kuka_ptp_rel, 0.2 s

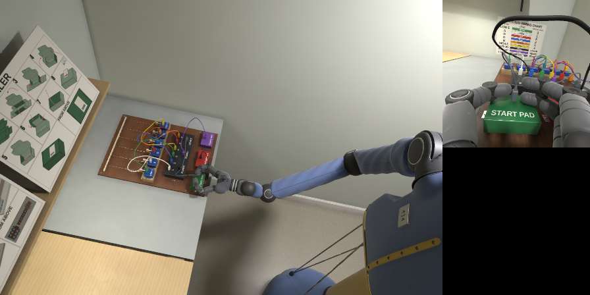R joints -2 31 -30 89 32 -2 116, 807 -366 62, 100 -6 -7, -6 -100 8, 16, tips 0 -20 159, 15 19 160, -15 19 160. Torso joints 937. Base. Camera 726 438 1557, -1 -56 -83, -98 -16 12

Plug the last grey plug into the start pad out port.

PTP_REL {A1 -0.88, A2 0.36, A3 0.21, A4 1.27, A5 0.26, A6 -0.33, A7 -0.29}
GRIP(19.3)
